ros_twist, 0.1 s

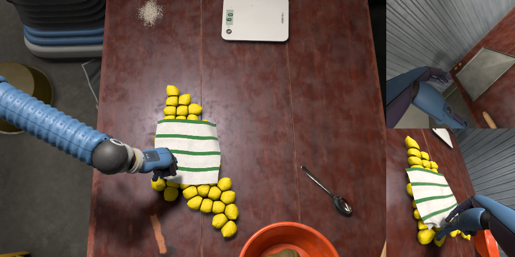R 579 -1023 837, 7 -25 -97, 91 42 -5, 17, tips 16 17 145, 15 61 143, 7 36 80, -9 31 71. L 805 -3 1059, 0 0 -100, -100 0 0, 116, tips 15 27 139, 23 -111 142, 6 -111 142, -11 -111 137. Camera 758 -1289 2051, -7 31 -95, 100 0 -7

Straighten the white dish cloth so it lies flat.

right_twist: {linear: {x: 0.000, y: 0.002, z: -0.059}, angular: {x: 0.00, y: 0.00, z: 0.00}}
right_gripper: {position: 0.002}
right_thumb: {thumb_x: 0.000, thumb_y: 0.000, thumb_z: 0.000}
right_index: {index_x: 0.000, index_y: 0.000, index_z: 0.000}
right_middle: {middle_x: 0.000, middle_y: 0.000, middle_z: 0.000}
right_ring: {ring_x: 0.000, ring_y: 0.000, ring_z: 0.000}
left_twist: {linear: {x: 0.000, y: 0.000, z: 0.000}, angular: {x: 0.00, y: 0.00, z: 0.00}}
left_gripper: {position: 0.116}
left_thumb: {thumb_x: 0.000, thumb_y: 0.000, thumb_z: 0.000}
left_index: {index_x: 0.000, index_y: 0.000, index_z: 0.000}
left_middle: {middle_x: 0.000, middle_y: 0.000, middle_z: 0.000}
left_ring: {ring_x: 0.000, ring_y: 0.000, ring_z: 0.000}
